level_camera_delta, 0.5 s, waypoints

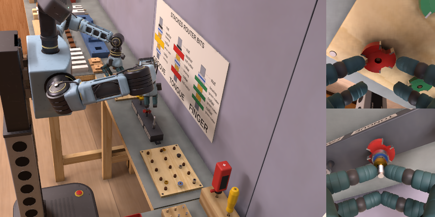R 32 953 1396, 17 98 1, 1 -1 100, 6, tips 19 -11 109, 19 11 109, -19 6 107, -19 -6 107. L -191 1024 1747, -8 98 -15, 87 0 -49, 32, tips 19 24 109, 19 -25 109, -19 -24 109, -19 24 109. Base. Camera 1044, 5 57 82, 100 -9 0

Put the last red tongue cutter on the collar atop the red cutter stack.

R500508498500510500494t500503498i500494496m500497498r500503498 L500500499500500500497t500497500i500505500m500502500r500498500
